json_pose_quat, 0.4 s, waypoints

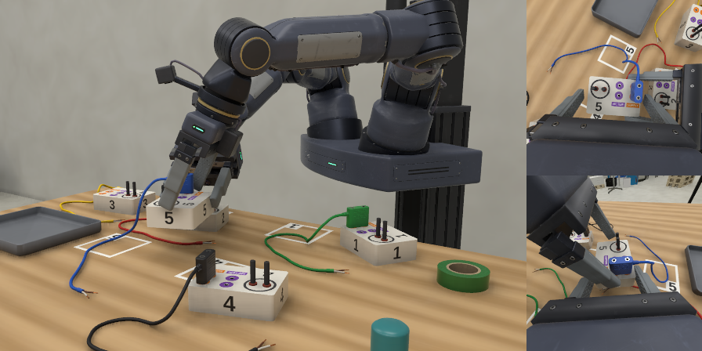R 614 413 73, 48 74 -48, 84 -54 0, 70. L 631 448 93, 35 -23 -91, -54 -84 0, 110. Camera 785 1186 263, -35 -92 -20, -94 35 0
{"right": {"position": [0.614, 0.413, 0.073], "rotation": [0.244, -0.755, -0.410, -0.449], "gripper": 0.070}, "left": {"position": [0.631, 0.448, 0.093], "rotation": [0.061, 0.937, -0.276, 0.206], "gripper": 0.110}}

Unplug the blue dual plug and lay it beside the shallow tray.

{"right": {"position": [0.614, 0.413, 0.074], "rotation": [0.245, -0.755, -0.410, -0.450], "gripper": 0.058}, "left": {"position": [0.621, 0.448, 0.135], "rotation": [0.056, 0.940, -0.277, 0.194], "gripper": 0.074}}
